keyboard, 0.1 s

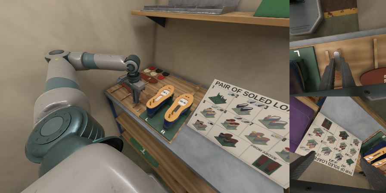R 406 154 32, 14 84 52, -97 0 26, 128. L -60 469 450, 0 100 0, -73 0 68, 15. Base. Camera 541, 0 69 72, 100 0 0

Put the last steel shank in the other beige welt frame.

L> d14 r18 s1 x4
